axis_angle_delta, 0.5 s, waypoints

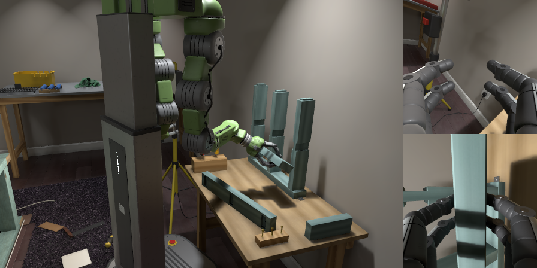R 476 -243 191, 61 -59 -52, -52 20 -83, 28, tips 18 -21 146, 18 23 146, -18 23 146, -18 -21 146. L 317 376 213, 90 43 -6, 42 -84 33, 46, tips 18 31 147, 18 -31 146, -18 -31 146, -18 31 147. Base. Camera -623 -1039 743, 60 73 -31, 77 -64 1

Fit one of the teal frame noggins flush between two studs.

right position: 1.6 6.9 5.2; rotation: -0.32 -0.94 0.12 29.5; gripper: 1.3; thumb: 0.0 2.9 -1.4; index: 0.0 -4.2 -2.3; middle: 0.0 -4.0 -2.1; ring: 0.0 3.8 -2.0
left gripper: 4.6; index: 0.0 0.0 0.0; middle: 0.0 0.0 0.0; ring: 0.0 0.0 0.0
base: 0.0 0.0 0.0
